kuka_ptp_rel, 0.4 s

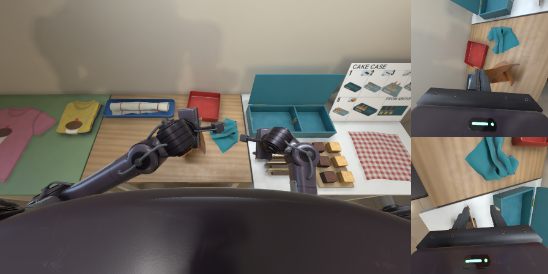R joints -17 4 8 122 -56 -81 -34, 402 -217 135, 34 0 -94, 94 -9 34, 49. L joints 15 33 -54 137 3 -86 -29, 418 27 298, 67 -18 -72, -74 -7 -67, 2. Torso joints 865. Base. Head 0 62. Camera 118 0 756, 47 0 -88, 0 -100 0

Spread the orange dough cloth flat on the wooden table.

R: PTP_REL {A1 -0.07, A2 0.25, A3 -0.34, A4 0.02, A5 0.21, A6 0.02, A7 0.22}
R: GRIP(43.8)
L: PTP_REL {A1 -5.41, A2 -0.76, A3 4.49, A4 -0.13, A5 0.44, A6 1.22, A7 -4.62}
L: GRIP(0.6)
